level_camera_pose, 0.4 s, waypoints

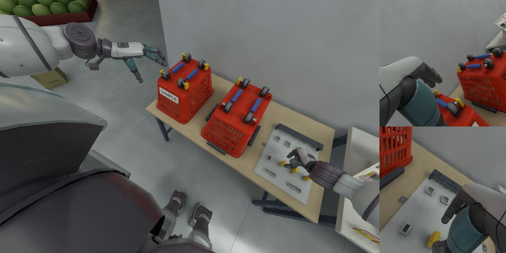R 565 727 182, -1 100 1, 59 0 81, 25, tips 22 27 153, 22 89 154, 9 54 93. L -179 392 516, 40 91 14, -85 42 -32, 119, tips 21 14 152, 30 -130 154, 6 -130 154. Base. Camera 809, 0 87 49, 100 0 0
R641682295499600501559500581025t500500500i500500500m500500500 L455598379540591514415542468119t500500500i500500500m500500500 B500500500

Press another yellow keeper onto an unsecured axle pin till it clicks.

R641683295499600501559500581025i500501501 B500499500
